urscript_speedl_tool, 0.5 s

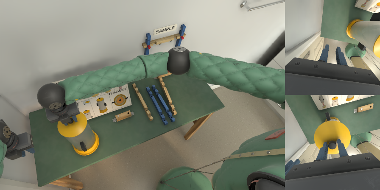R -272 723 301, 0 100 0, 92 0 40, 31. L -419 740 170, 0 100 0, 92 0 40, 24. Base. Camera 1051, 5 85 52, 100 -6 0

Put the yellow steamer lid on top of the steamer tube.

speedl(in_tool([0.000, -0.001, -0.023, 0.00, 0.00, 0.00]), a=5) # right
rq_move(148) # right
speedl(in_tool([0.000, 0.000, 0.000, 0.00, 0.00, 0.00]), a=5) # left
rq_move(200) # left
set_base([0.000, 0.000, 0.000])
